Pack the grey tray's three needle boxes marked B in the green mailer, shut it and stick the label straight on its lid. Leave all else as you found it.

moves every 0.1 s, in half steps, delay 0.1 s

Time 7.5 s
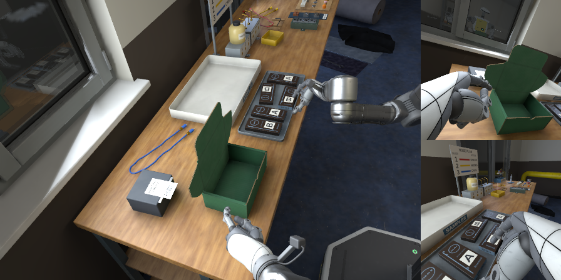C545 R558684473447583516523495597046t512508634i517591635m507547580r489543572e657688455 L509671346524559577594506466000t527414602i531381631m505457571r489459564e566622228

R395524461485526475500t500503500i500496500m500500499r500500499e335490418 L478496459500486488500
R423518473490520482500t500507500i500491500m500500497r500501497e380486436 L485496470501488491500
R463506487t500501500i500501500m500499500r500501500e444490462 L494496487
R496500500498502499500m500500501r500500501
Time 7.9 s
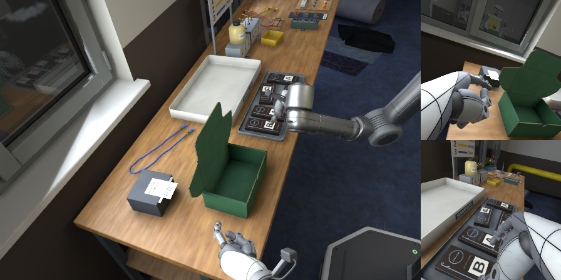C545 R540689466463592515537500593037t512513634i517585635m507547579r489544570e625688437 L504670338521557579597499474000t527414602i531381631m505457571r489459564e569617225

R507498504
hold
hold
hold
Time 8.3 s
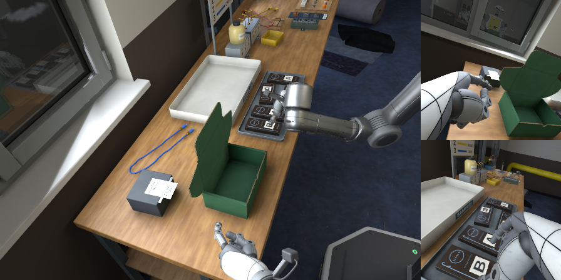C545 R540689466463592515537500593041t512512634i517591635m507547580r489543571e623688435 L504670338521557579597500475000t527414602i531381631m505457571r489459564e570617225

R503498502
hold
hold
hold
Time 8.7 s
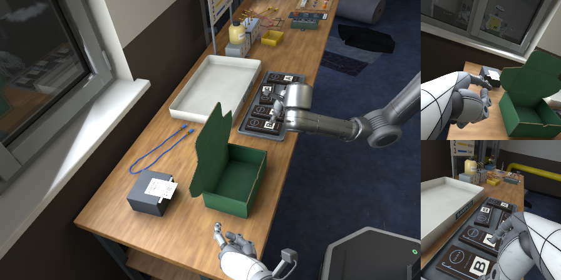C545 R540689466463592515537500593041t512512634i517591635m507547580r489543571e623688435 L504670338521557579597500474000t527414602i531381631m505457571r489459564e570617225

R498504503
R471524510
R449544516
R455550513
R480546507
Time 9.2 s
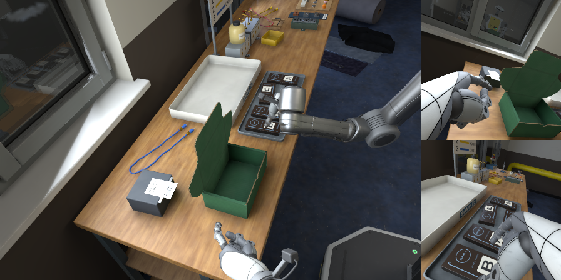C545 R534694468463592515537500593041t512512634i517591635m507547580r489543571e621687435 L504670338521557579597500475000t527414602i531381631m505457571r489459564e569617225

R498538503e511504502
R503530502e511504504
R503516502
hold
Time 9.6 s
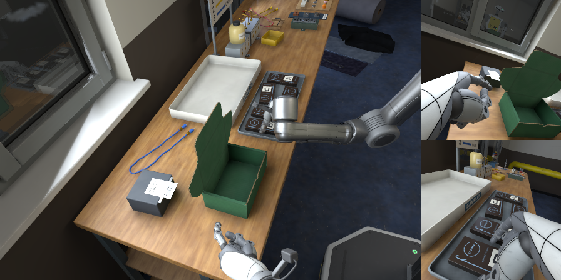C545 R532702469463592515537500593041t512512634i517591635m507547580r489543571e622688435 L504670338521557579597500474000t527414602i531381631m505457571r489459564e570617225

hold
Ri500498500
Rt501503500i500494500
Rt501507500i500491500
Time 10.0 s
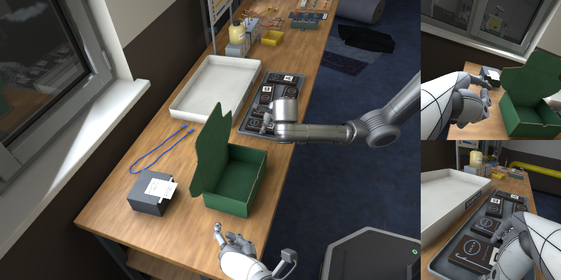C545 R531703469463592515537500593041t512512634i517590635m507547580r489543571e622688435 L504670338521557579597500474000t527414602i531381631m505457571r489459564e570617225

Rt502509500i500490500
Rt500498500i500499500
Rt500504500i501494500m500500499r500500499
Rt500512499i501487499m500500496r500500497
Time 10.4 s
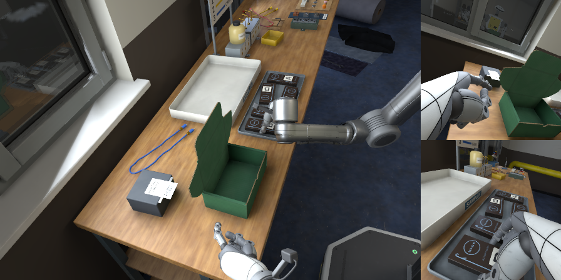C545 R531703469463592515537500593037t512513634i516585635m507547580r489543571e622688435 L504670338521557579597500474000t527414602i531381631m505457571r489459564e570617225

Rt501517498i501484498
Rt501517498m500500497r500500497
Rt501519497i501483497m500500497r500500497
Rt501519497m500500497r500500497
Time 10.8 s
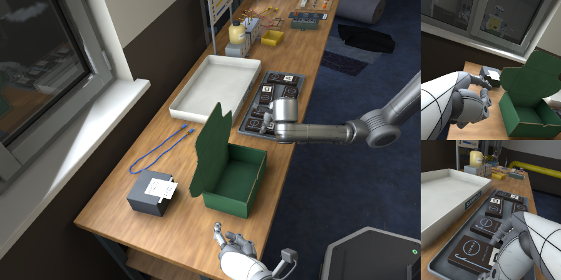C545 R531703469463592515537500593035t513515634i516583636m507547576r489543568e622688435 L504670338521557579597500474000t527414602i531381631m505457571r489459564e570617225

Rt501518498m500500497r500501497
Rt501518498i502482497m500500497r500501497
R500494500t501518498m500500497r500501497
R500474496500496500500t501518497m500500497r500501497
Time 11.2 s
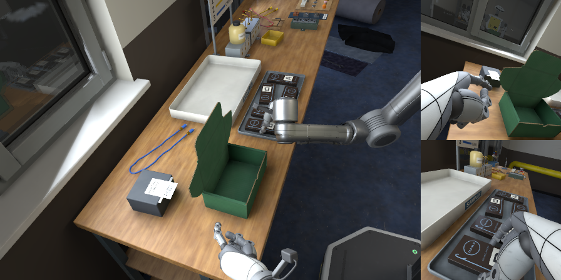C545 R531703469463592515537500593034t513515634i516583636m507547572r489544564e622688435 L504670338521557579597500474000t527414602i531381631m505457571r489459564e570617225

R498450485499488502500t501518497m500500497
R493434456499470502500t501518497m500501498r500501498
R487428432500452500500t501518498m500501498r500501499e496496511
R484428418500442500500t501518498r500501499e495496516
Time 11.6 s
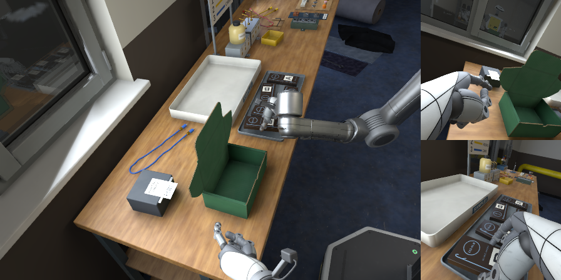C545 R530693462461592509523500597035t513515634i516583636m507548568r489546561e621687436 L504670338521557579597500474000t527414602i531381631m505457571r489459564e570617225

R482432417500440500500t500518498e491494515
R476444418500440500500t500518498e485492514
R468454418500438500500t500518497e480490514
R459468417499438502500t500518497e476488513
